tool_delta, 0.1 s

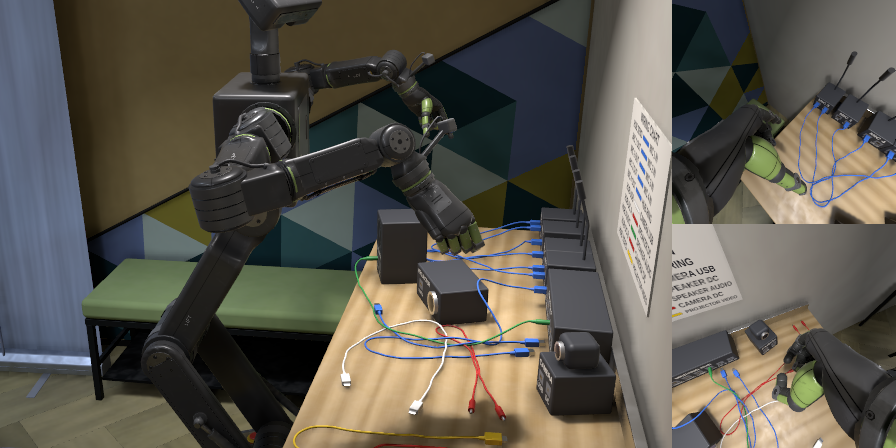R 220 505 1259, 32 84 44, 54 22 -81, 8, tips 18 31 106, 18 64 108, 6 44 74, -10 40 66, -21 39 60. L 274 501 2041, 25 84 -48, -65 -22 -73, 71, tips 15 12 123, 15 -106 124, 6 -44 75, -10 -40 66, -21 -39 59. Base. Camera 794, 0 35 94, 100 0 0

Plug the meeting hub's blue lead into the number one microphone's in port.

R501501501500500500499t500500500i500500500m500500500r500500500l501500499 L501499501500500500499t500500500i500500500m500501500r500500500l501500499 B524483432
